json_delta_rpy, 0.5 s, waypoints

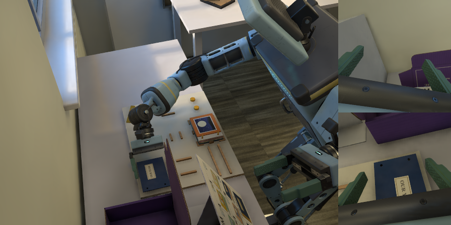R 631 32 839, 0 77 -64, 100 -1 0, 109. L 430 464 1247, 99 7 -8, 3 -90 -44, 110. Base. Camera 693 872 1855, -12 -74 -66, -97 23 -8

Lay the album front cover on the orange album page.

{"right": {"position": {"x": -0.4, "y": 4.5, "z": -25.3}, "rotation": {"roll": -0.2, "pitch": -0.1, "yaw": 0.1}}, "left": {"position": {"x": 0.0, "y": 0.1, "z": 0.0}, "rotation": {"roll": -0.1, "pitch": 0.1, "yaw": 0.0}}, "base": {"forward": -0.3, "left": 0.3, "turn_left": 0.0}}
